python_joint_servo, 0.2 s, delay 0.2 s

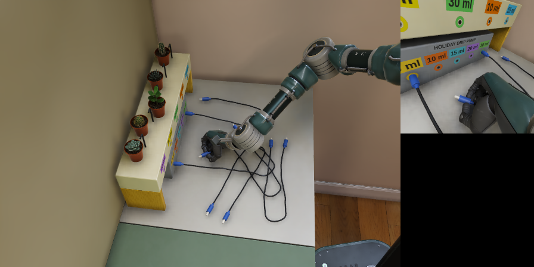R joints 34 53 -67 85 9 -62 139, 564 -369 -4, 43 12 -89, 27 -96 0, 2, tips 18 33 106, 18 57 108, 7 43 71, -10 40 63, -21 39 57. Torso joints 792. Base. Camera 632 421 1134, -4 -61 -79, -99 14 -5
arm.servo_j([0.589, 0.933, -1.169, 1.481, 0.153, -1.075, 2.433])
arm.gripper.move(0.002)
arm.move_thumb(0.018, 0.033, 0.106)
arm.move_index(0.018, 0.057, 0.108)
arm.move_middle(0.007, 0.043, 0.071)
arm.move_ring(-0.010, 0.040, 0.063)
arm.move_little(-0.021, 0.039, 0.057)
torso.move(0.792)
base.move(0.000, 0.000, 0.000)

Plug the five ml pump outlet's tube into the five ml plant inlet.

arm.servo_j([0.591, 0.941, -1.165, 1.495, 0.159, -1.084, 2.429])
arm.gripper.move(0.000)
arm.move_thumb(0.018, 0.034, 0.104)
arm.move_index(0.019, 0.054, 0.106)
arm.move_middle(0.007, 0.043, 0.067)
arm.move_ring(-0.010, 0.040, 0.059)
arm.move_little(-0.021, 0.040, 0.054)
